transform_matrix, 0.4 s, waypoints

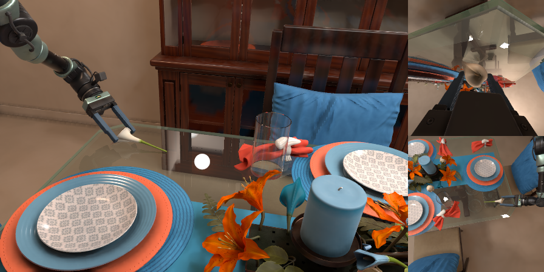R 381 -60 791, -35 -74 -57, 91 -42 0, 54. Camera -381 -446 1262, 85 16 -50, 20 -98 2
matrix: 0.242 0.906 -0.348 0.381 0.518 -0.424 -0.743 -0.060 -0.821 0.000 -0.571 0.791; gripper: 0.054

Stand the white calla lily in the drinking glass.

matrix: 0.320 0.877 -0.359 0.380 0.515 -0.479 -0.711 -0.064 -0.796 0.043 -0.604 0.803; gripper: 0.045
